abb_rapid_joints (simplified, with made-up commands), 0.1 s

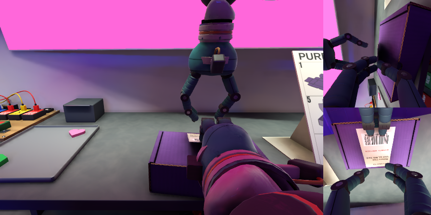R joints 94 45 -73 87 86 -87 -20, 534 -101 131, 10 -1 -99, 13 99 0, 36, tips 0 -27 146, 12 26 147, -12 26 146. L joints 28 -1 -55 112 -46 -75 51, 446 -86 106, 95 -15 -28, -28 3 -96, 0, tips 0 7 145, 12 -7 145, -12 -6 146. Torso joints 471. Base. Head 0 17. Camera 201 0 247, 96 0 -30, 0 -100 0
T_ROB_R: MoveAbsJ [94.2,44.9,-72.8,87.3,85.7,-86.7,-20.2], v10, fine, tool0;
T_ROB_R: g_MoveTo 35.6;
T_ROB_R: Set_thumb [0.0,-26.8,145.7];
T_ROB_R: Set_index [11.5,25.7,146.5];
T_ROB_R: Set_middle [-11.5,26.1,146.4];
T_ROB_L: MoveAbsJ [28.0,-1.3,-54.5,112.5,-45.6,-75.2,50.8], v10, fine, tool0;
T_ROB_L: g_MoveTo 0.0;
T_ROB_L: Set_thumb [0.0,6.7,145.3];
T_ROB_L: Set_index [11.5,-6.8,145.5];
T_ROB_L: Set_middle [-11.5,-5.7,146.2];
Set_torso [470.7];
Set_base [0.0,0.0,0.0];
Set_head [-0.1,17.2];

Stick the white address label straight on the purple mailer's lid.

T_ROB_R: MoveAbsJ [92.5,42.0,-72.4,80.1,90.6,-88.9,-25.4], v300, fine, tool0;
T_ROB_R: g_MoveTo 35.9;
T_ROB_R: Set_thumb [0.0,-27.1,145.7];
T_ROB_R: Set_index [11.5,25.7,146.7];
T_ROB_R: Set_middle [-11.5,26.5,146.7];
T_ROB_L: MoveAbsJ [28.1,-0.6,-54.1,113.1,-44.4,-74.5,50.3], v30, fine, tool0;
T_ROB_L: Set_thumb [0.0,-3.5,140.3];
T_ROB_L: Set_index [11.5,-0.2,142.8];
T_ROB_L: Set_middle [-11.5,2.1,143.0];
